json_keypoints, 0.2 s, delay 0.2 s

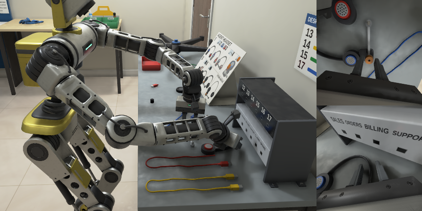R 667 -103 18, 53 55 -64, 73 -68 2, 36. L 500 -27 35, 0 -1 -100, -99 13 0, 30. Base. Camera 434 -986 616, -5 89 -46, 100 7 1
{"right": {"points": [602.8, -169.7, 95.5, 646.1, -84.4, 17.8, 686.9, -122.2, 19.1]}, "left": {"points": [500.8, -25.6, 155.2, 475.8, -23.6, 35.3, 525.1, -29.8, 35.2]}, "base": [0.0, 0.0, 0.000]}

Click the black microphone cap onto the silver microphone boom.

{"right": {"points": [600.8, -166.3, 106.9, 642.3, -80.7, 28.7, 683.7, -117.9, 29.7]}, "left": {"points": [521.7, 19.1, 221.0, 496.5, 0.1, 102.6, 546.2, -1.9, 102.8]}}
